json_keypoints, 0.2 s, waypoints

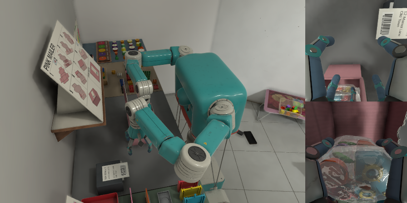R 363 47 893, 5 0 -100, -72 69 -4, 97, tips 0 -57 123, 53 0 123, 0 53 123, -52 0 123. L 412 247 950, 0 1 -100, 71 71 1, 100, tips 0 56 123, 57 0 123, 0 -57 123, -57 0 123. Base. Camera 473 876 1721, -15 -75 -64, -98 19 0
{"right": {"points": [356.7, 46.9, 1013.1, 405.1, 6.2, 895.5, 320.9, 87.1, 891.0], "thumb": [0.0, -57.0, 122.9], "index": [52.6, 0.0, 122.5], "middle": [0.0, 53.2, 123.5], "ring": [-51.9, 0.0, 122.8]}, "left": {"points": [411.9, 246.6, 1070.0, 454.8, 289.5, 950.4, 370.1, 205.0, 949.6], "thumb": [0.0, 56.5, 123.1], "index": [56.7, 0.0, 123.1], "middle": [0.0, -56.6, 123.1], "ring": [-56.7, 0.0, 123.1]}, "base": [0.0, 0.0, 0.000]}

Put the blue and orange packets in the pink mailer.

{"right": {"points": [358.4, 45.6, 972.1, 402.9, 14.9, 853.5, 325.6, 80.7, 850.9], "thumb": [0.0, -54.9, 123.6], "index": [49.5, 0.0, 122.7], "middle": [0.0, 50.0, 123.6], "ring": [-48.7, 0.0, 122.9]}, "left": {"points": [411.6, 246.3, 1070.3, 454.8, 288.6, 950.9, 370.7, 204.7, 949.8], "thumb": [0.0, 56.4, 123.0], "index": [57.4, 0.0, 123.5], "middle": [0.0, -56.3, 123.3], "ring": [-56.4, 0.0, 123.7]}, "base": [0.6, 0.0, 0.001]}
